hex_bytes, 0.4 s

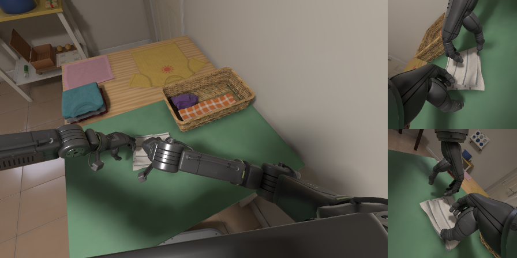R -146 558 272, -8 99 6, -60 -10 79, 42, tips 13 12 104, 18 66 105, 3 67 105, -10 67 102, -23 68 92. L -243 564 288, -3 100 -3, -67 -4 -74, 42, tips 12 -12 104, 17 -67 105, 3 -67 105, -11 -67 102, -24 -68 92. Base. Head -8 55. Camera 1412, 0 82 57, 100 0 0

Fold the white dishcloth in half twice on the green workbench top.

7157AF8208B87BF7BB7A38008008008008008008008008008008008008008008009F67FC80286E81839779F800800800800800800800800800800800800800800800800800800800800
